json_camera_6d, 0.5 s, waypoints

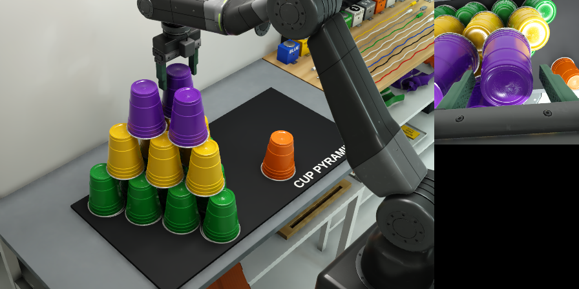R -95 -164 1419, -2 76 65, 71 -44 55, 86. Base. Camera 1143, 2 -76 -65
{"arm": {"position": [-0.095, -0.164, 1.419], "rotation": [-0.704, -0.470, 0.532, 0.710, -0.443, 0.547], "gripper": 0.086}, "base": [0.000, 0.000, 0.000]}

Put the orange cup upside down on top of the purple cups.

{"arm": {"position": [-0.067, -0.206, 1.388], "rotation": [-0.705, -0.471, 0.531, 0.709, -0.443, 0.549], "gripper": 0.083}, "base": [0.000, 0.000, 0.000]}
